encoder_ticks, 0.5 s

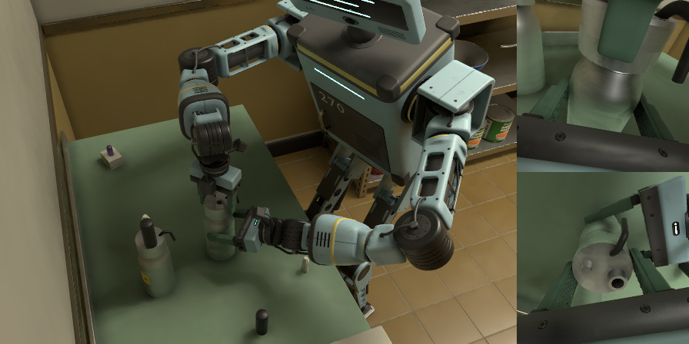R joints 112 9 -84 77 87 -95 44, 536 -8 185, 1 0 -100, -40 92 -1, 66. L joints 102 34 -115 103 119 22 138, 536 -9 105, 50 -84 -21, -86 -51 0, 75. Torso joints 437. Base. Camera 988 685 1096, -46 -55 -70, -77 64 0
3318,2156,1093,2920,3033,964,2543,66,3204,2438,739,3218,3400,2295,3624,75,437,0,0,2048

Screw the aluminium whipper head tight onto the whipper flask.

3310,2154,1098,2921,3024,961,3247,56,3199,2435,737,3213,3402,2293,3626,63,438,0,0,2048
